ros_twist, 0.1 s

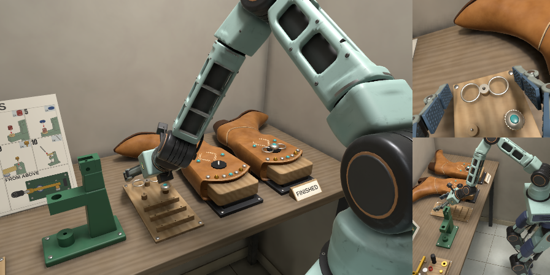R 662 -89 861, 76 -23 -61, -30 -95 0, 102. Base. Camera -23 380 1345, 63 -65 -42, -72 -69 0

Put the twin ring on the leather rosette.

twist: {linear: {x: 0.036, y: -0.007, z: -0.081}, angular: {x: 0.00, y: 0.00, z: 0.00}}
gripper: {position: 0.102}
cmd_vel: {linear: {x: 0.000, y: 0.000}, angular: {z: 0.00}}
